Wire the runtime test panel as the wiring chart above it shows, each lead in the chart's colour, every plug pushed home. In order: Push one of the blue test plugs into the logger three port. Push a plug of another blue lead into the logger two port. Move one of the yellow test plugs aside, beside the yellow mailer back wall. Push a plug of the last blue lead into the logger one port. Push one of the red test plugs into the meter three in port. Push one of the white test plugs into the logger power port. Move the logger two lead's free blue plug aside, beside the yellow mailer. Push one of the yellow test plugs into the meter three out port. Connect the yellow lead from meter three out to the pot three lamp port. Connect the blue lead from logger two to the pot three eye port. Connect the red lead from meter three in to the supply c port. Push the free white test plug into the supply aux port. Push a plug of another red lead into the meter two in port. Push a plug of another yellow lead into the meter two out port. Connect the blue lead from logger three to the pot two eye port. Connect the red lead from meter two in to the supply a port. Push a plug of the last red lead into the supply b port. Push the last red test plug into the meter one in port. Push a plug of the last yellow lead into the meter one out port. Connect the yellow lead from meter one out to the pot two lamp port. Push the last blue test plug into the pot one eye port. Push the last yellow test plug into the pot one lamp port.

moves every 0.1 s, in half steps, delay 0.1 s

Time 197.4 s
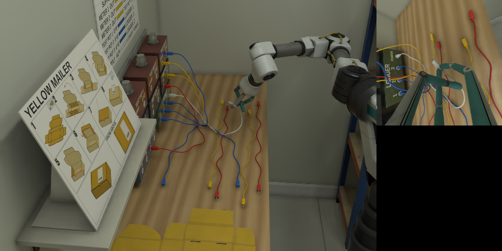C532 R534736666462579548548562438034t500553654i507504699m492504700e637680680

R428484393500452500500
R427490390500452500500
R428496393500454500500
R428502393499454502500
R427510394497454501500
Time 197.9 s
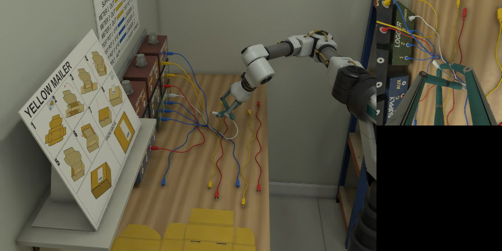C532 R516735641447579532568562460034t500553654i507504699m492504700e620677680

R425516396497452501500
R420522402500452500500
R406524421500452500500
R393526443500456500500
R382524473499468502500
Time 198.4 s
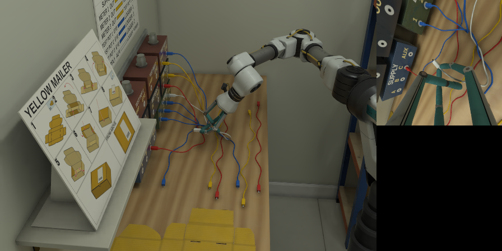C532 R496740622440579513578561485034t500553654i507504699m492504700e602674677

R376520494499480502500
R381516507
R397512511
R430508509
R462502504
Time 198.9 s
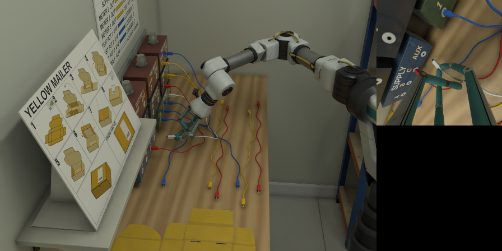C532 R475744623440579509579561489034t500553654i507504699m492504700e588674672

hold
hold
R503498499499500502500
R503498499
hold
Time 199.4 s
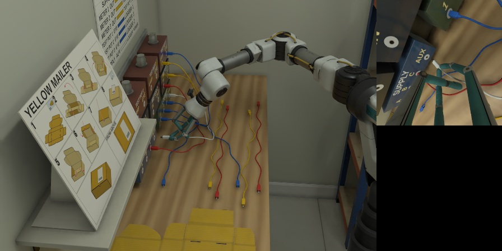C532 R473744623439579508578562489034t500553654i507504699m492504700e587674672

hold
R488492497e485494494
R475490497e477490489
R470492495
R474500494
R482504497
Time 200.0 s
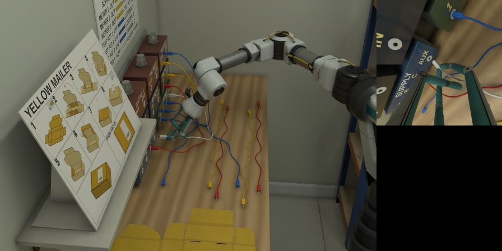C532 R469744623439579508578562489034t500553654i507504699m492504700e583673670

R484506498
R487500499
R492496503
R493490506
R493492506
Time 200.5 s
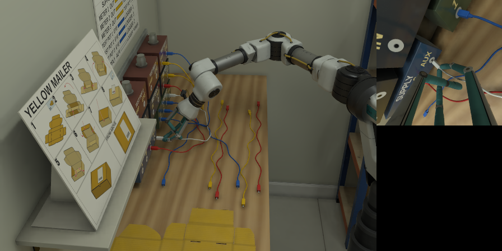C532 R466744623439579508578561489035t500553654i506506699m492506700e582673669

R494492504
hold
hold
hold
R494494500
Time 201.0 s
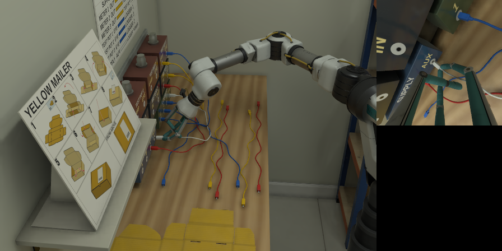C532 R465744624439579508578561489036t500553654i507507699m493508700e581673669

R487492499
R478488500
R471486502
R469484503
R469484503i485490494m515488494
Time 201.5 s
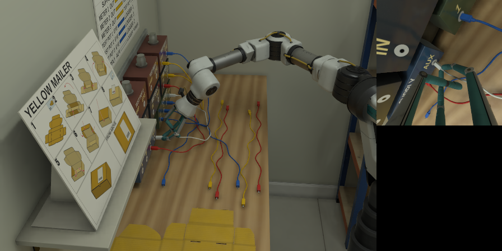C532 R463743624440579508579561489042t500553654i507512700m493513700e579672668

R475490503i485487494m515486494
R484494502i485488494m515487494
R502504501
R518512498
R520514497
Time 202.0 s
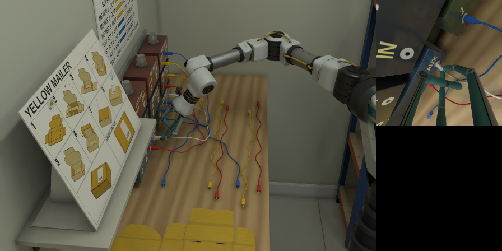C532 R462742624440580508579561489043t500553654i506513700m492514701e580673668

hold
hold
Ri485498495m515496495
hold
hold
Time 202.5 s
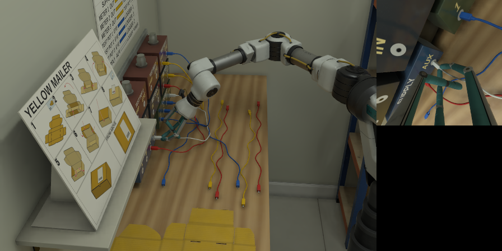C532 R464744624439579508578562489035t500553654i506505699m492507700e581673669

Ri504502500m497498499
Ri505503500m496497498
Ri507504500m495496498
Ri504502500
Ri499499500m500499500
Ri496498500m503502501
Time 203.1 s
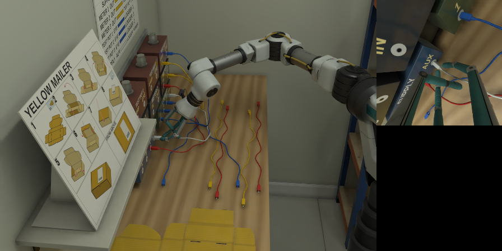C532 R464744624439579508578562489041t500553654i511508699m487503698e581673669

Ri497497500
Rm503502501
hold
Rm503501500
Rm503501500
hold
Rm502500500
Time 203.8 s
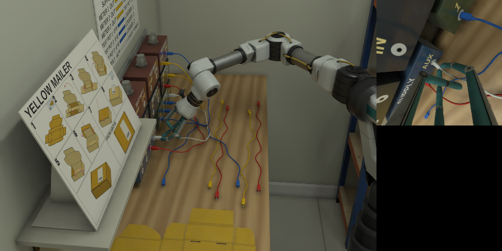C532 R464744624439579508578562489037t500553654i509506699m491506700e581673669

Rm501499500
R511490498m501498499
R527480496m500497499
R555472491
R591470486m499500500
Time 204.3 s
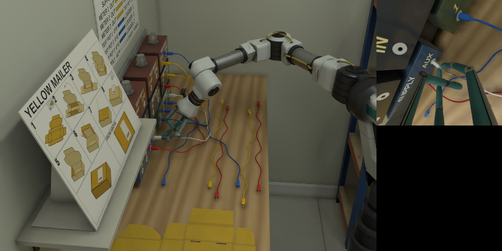C532 R469741623439579508578562489036t500553654i509506699m491504699e584673670

R616476483500502500500
R631480484500504500500m499502500
R624484490501514498500
R603486500501528498500
R583488509501540498500
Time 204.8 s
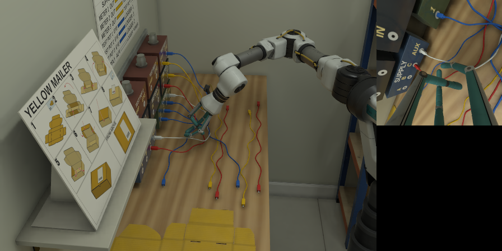C532 R492738622439578513577562484037t500553654i509506699m490505699e598674676

R567490520501546498500
R561488530500550500500
R556488539500550500500
R548488549500550500500
R539490554501550498500
